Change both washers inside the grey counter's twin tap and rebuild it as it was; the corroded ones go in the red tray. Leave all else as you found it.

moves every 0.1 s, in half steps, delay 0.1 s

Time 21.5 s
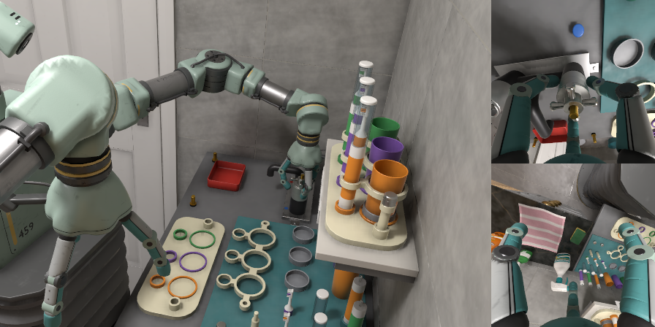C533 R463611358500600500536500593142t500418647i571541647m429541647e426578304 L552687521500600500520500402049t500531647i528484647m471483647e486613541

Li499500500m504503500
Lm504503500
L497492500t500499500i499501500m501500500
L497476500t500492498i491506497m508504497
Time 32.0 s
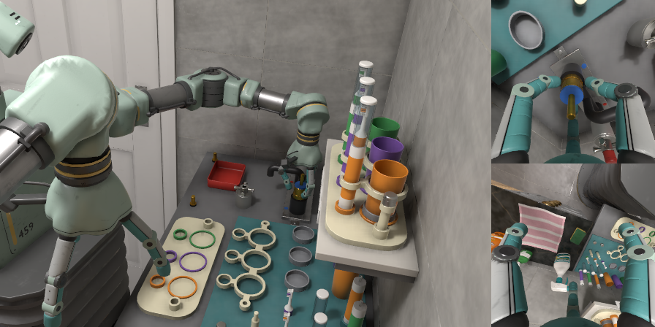C533 R463611358500600500536500593142t500418647i571541647m429541647e426578304 L552687521500600500403500523044t500529646i526485647m474485646e485625543

L497496500500628500500
L497496500500642500500e505486496
L499496498500648500500
L497496500500650500500
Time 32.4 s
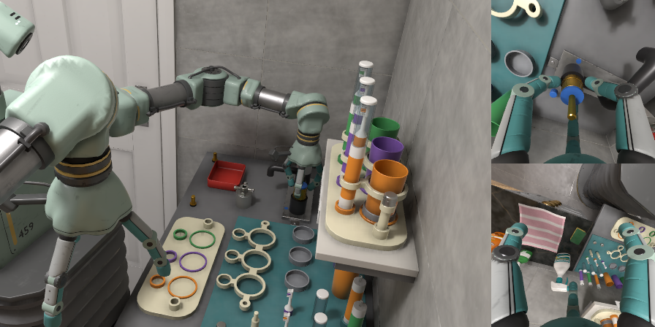C533 R463611358500600500536500593142t500418647i571541647m429541647e426578304 L552687521500600500436500577044t500530646i526485647m474485646e485624543

L496496498500652500500
L496496498500652500500
L498496497500652500500
L496496498500650500500
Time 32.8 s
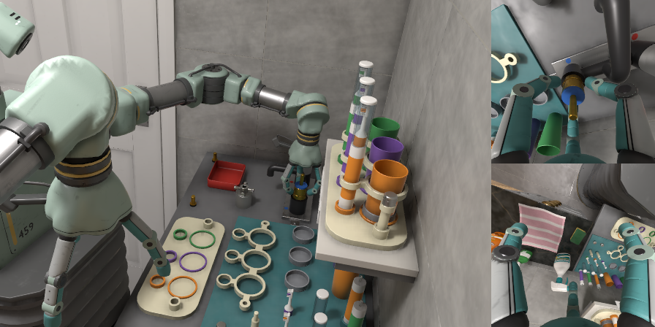C533 R463611358500600500536500593142t500418647i571541647m429541647e426578304 L552686521500600500511500599044t500530646i526485647m474485646e485622543

L497496500500652500500
L497496500500652500500
L497496500500652500500
L497496500500650500500
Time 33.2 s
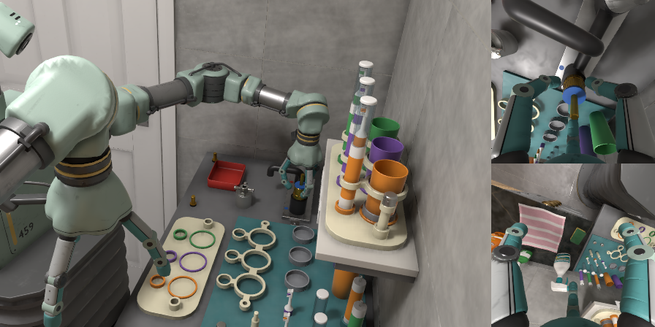C533 R463611358500600500536500593142t500418647i571541647m429541647e426578304 L552686521500600500579500561044t500530646i526485647m474485646e485621543

L498496497500650500500
L498496497500652500500
L496496498500652500500
L497496500500652500500
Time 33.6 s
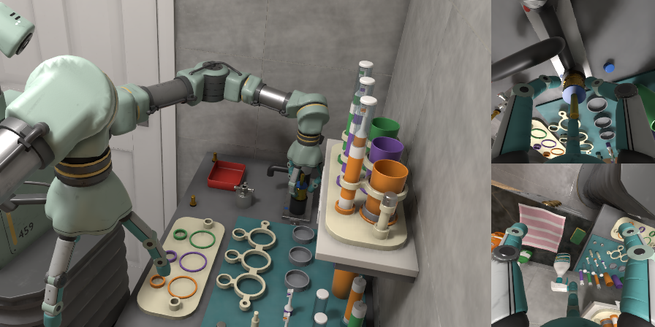C533 R463611358500600500536500593142t500418647i571541647m429541647e426578304 L552686521500600501599500486044t500530646i526485647m474485646e485621542

Re503502500 L497496500500650500500e505488496
L497498500500650500500
L497496500500652500500
L497496500500652500500
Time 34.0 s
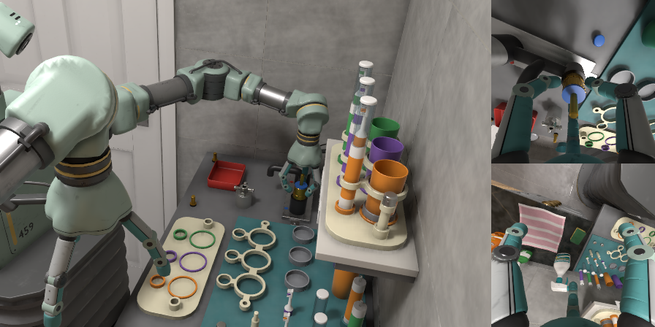C533 R463611358500600500536500593142t500418647i571541647m429541647e426578304 L552686521500600501560500420044t500530646i526485647m474485646e485619542

L497496500500652500500t500496500i495503499m503502500
L497496500498652501500
L497496500500642500500t500496500m503502500
L496496498500622500500t500496500i496502500m503502500
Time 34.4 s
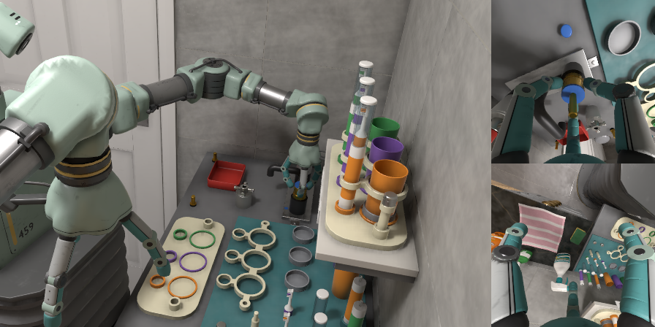C533 R463611358500600500536500593142t500418647i571541647m429541647e426578304 L552686521500600500484500401038t500526646i523487646m476486646e485618543

L496496498500592500500t500496500i500499500m503502500
L496496498500556500500t500496500i501499500m503502500
L497496500500528500500t500495500m504502500
Lt500501500
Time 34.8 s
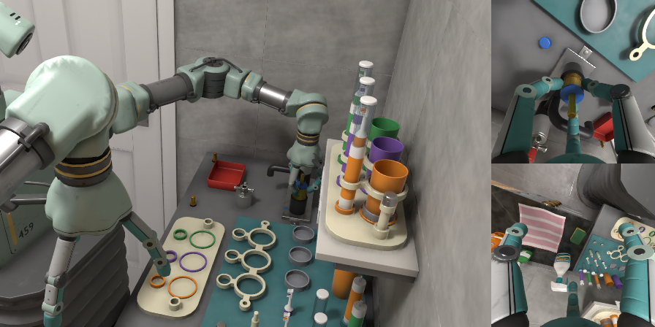C533 R463611358500600500536500593142t500418647i571541647m429541647e426578304 L552686521500600500439500420033t500523647i522487646m479488646e485618543

L497496500500494500500m504502500
L497496500500466500500t500493497i493505497m507504497
L497496500500432500500t500485494i484510493m515508492
L498496497500396500500i484509493m515508492
